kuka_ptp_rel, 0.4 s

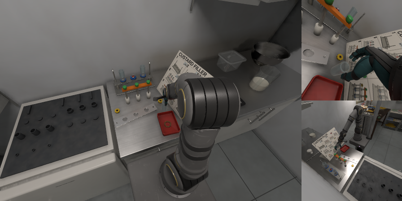R joints -6 5 -24 136 -1 3 5, 431 -105 99, -1 0 -100, 94 -34 -1, 52, tips 12 7 105, 20 71 105, 5 72 105. Torso joints 594. Base. Head -19 52. Camera 11 134 690, 59 -21 -78, -33 -94 0

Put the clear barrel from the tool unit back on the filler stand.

PTP_REL {A1 0.06, A2 0.17, A3 0.11, A4 -0.20, A5 0.20, A6 0.05, A7 -0.12}
GRIP(51.8)
